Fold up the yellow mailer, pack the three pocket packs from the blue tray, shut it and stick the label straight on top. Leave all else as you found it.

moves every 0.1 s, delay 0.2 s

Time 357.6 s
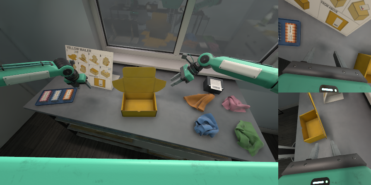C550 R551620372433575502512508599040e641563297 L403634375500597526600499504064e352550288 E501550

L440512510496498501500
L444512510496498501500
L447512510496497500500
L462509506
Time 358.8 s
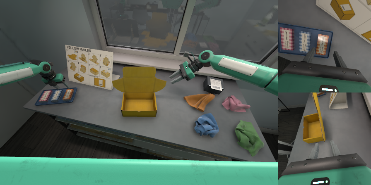C550 R550618375429571499502503600040e640565298 L361643383499599517600500509064e351555286 E501550

L497538500500500501500
L500528498
L501518498
L501507499
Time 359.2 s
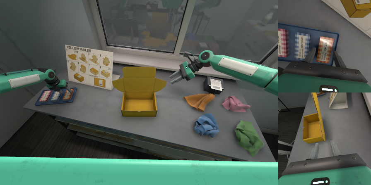C550 R550619375429571499502503600040e640565298 L358660384498599517600500510061e355562291 E501550

hold
hold
L500498499500500500482
hold
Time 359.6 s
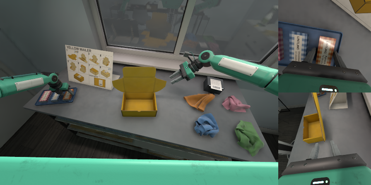C550 R550618375429571499502503600040e640565298 L358665384498598517600500510061e356564293 E501550

hold
L501499499500500500497
hold
hold
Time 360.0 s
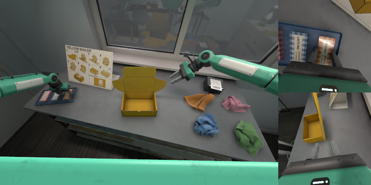C550 R550619375429571499502503600040e640565298 L358665384498599517600500510041e356564293 E501550

L500497499
L500489499
L500478499
L501463499e495482493
L501455499e494480491
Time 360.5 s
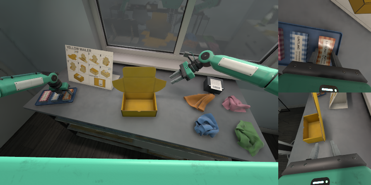C550 R550619375429571499502503600040e640565298 L358663384498599517600500509041e356564292 E501550

L501466499e497486496
L501487499500500500500
hold
hold
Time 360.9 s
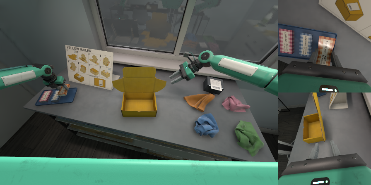C550 R550619375429571499502503600040e640565298 L358649384498598517600500510041e353557289 E501550

hold
hold
L501498498
L500498498
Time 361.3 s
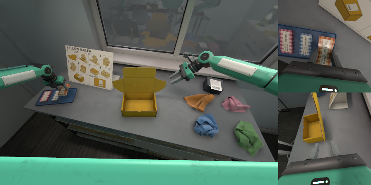C550 R550619375429571499502503600040e640565298 L358650384498598517600500510041e353558288 E501550

R501499499 L500498498
hold
hold
hold
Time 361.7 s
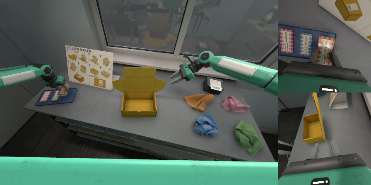C550 R550619375429571499502503600040e640565298 L358649384498598517600500510041e353557288 E501550

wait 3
L519494491
L537489484500501500500
L549485479
L551485478500501500500e498492496
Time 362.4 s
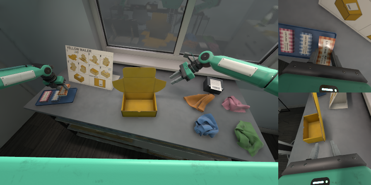C550 R550619375429571499502503600040e640565298 L360649382498598517600500510041e352557287 E501550

Re498505502 L553486477500502500500e500491499
L554486477e501491501
L556485476e504493506
L558484475499501499500e505492508
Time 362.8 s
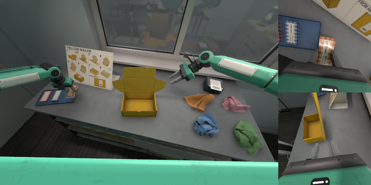C550 R550619375429571499502503600040e640566298 L381643374498598518600501508041e350553284 E501550

L559484474499502499500e508494513
L560483474e510493516
L561484473e514492521
L561484473500502500500e518491525
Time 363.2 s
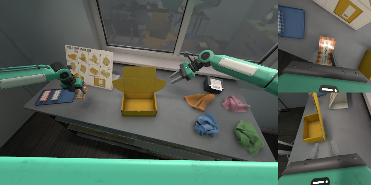C550 R550618375429571499502503600040e640566298 L405636365499598518600500506041e351549286 E501550

L563483473e520490528
L562484474e525491532
L562484473499501499500e531490535
L562485474499502499500e537490537
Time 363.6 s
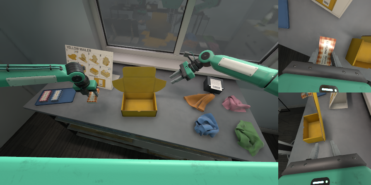C550 R550618375429571499502503600040e640566298 L430630354499598518600501504041e358545295 E501550

L562487478499502500500e542492539
L563492483e549495541
L562501494e555500541
L560510506500502499500e556507537
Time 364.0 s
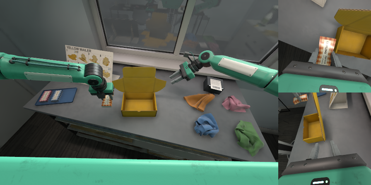C550 R550619375429571499502503600040e640566298 L456624344499598518600501502041e372541310 E501550

L557517515e555512532
L553519518e554516527
L550519520500501499500e550517522
L548519520500502499500e549519518
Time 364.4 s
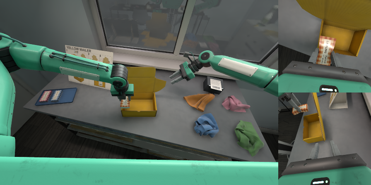C550 R550619375429571499502503600040e640566298 L482627346499598517600501501041e395542326 E501550

L544519519e547520514
L539516517501501500500e541517510
L523510511e524510505
L507503504
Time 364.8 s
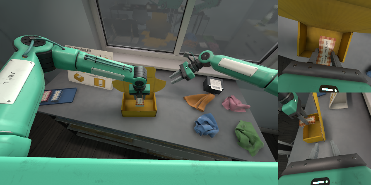C550 R550619374429571499502503600040e640566298 L502636354500599517600501499041e416550334 E501550

hold
hold
hold
hold
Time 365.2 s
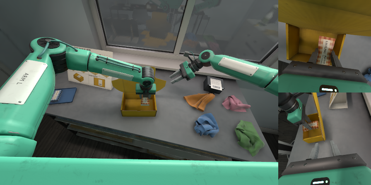C550 R550618374429571499502503600040e640565298 L509638357499598517600501498041e422551335 E501550

L499500500
L497501501
hold
hold
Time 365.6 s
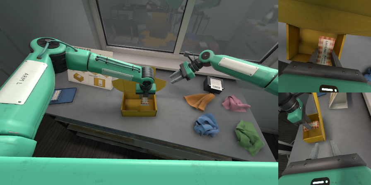C550 R550618374429571499502503600040e640565298 L508638357500598517600501498041e422551335 E501550

hold
hold
hold
hold
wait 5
